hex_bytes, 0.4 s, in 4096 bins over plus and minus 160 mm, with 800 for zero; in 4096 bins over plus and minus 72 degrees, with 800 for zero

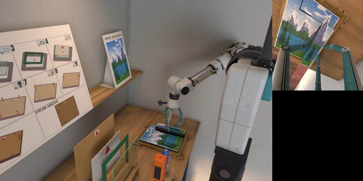R 239 721 1082, 0 100 0, 43 0 90, 47, tips 0 -36 199, 21 16 198, -21 16 198. Base. Camera 775, 1 40 91, 100 -3 0

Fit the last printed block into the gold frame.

81A8128B583F7FD7F2D18800800800800800800800800800800800800
